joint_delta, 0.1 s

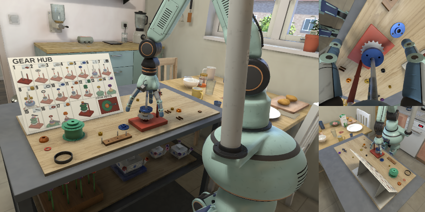R joints -19 15 130 -6 27 20, 323 120 95, 0 0 -100, 100 7 0, 142, tips 0 -83 147, 71 41 147, -70 41 147. Torso joints 264. Base. Camera -295 715 466, 62 -68 -39, -71 -70 8

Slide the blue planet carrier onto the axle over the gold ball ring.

R500498500500502500484t500513500i490494500m510494500 B500500500
